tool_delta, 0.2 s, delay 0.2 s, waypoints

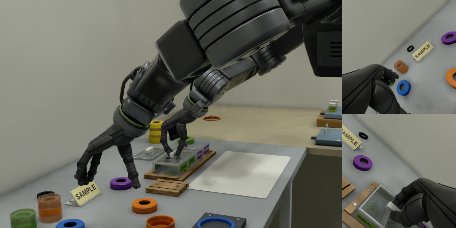R -1 331 1154, -2 100 -2, -92 -1 39, 7, tips 13 29 104, 20 49 105, 6 49 105, -8 35 48, -17 33 44. L -116 286 812, 0 100 0, 92 0 -39, 81, tips 13 10 103, 18 -89 104, 3 -90 105, -11 -90 102, -24 -88 86. Camera 385, -1 20 98, 100 3 0

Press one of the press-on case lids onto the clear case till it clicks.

R499499512500499500493t501509497i499495498m499493497r500499501l501500500 L500500500500500500500
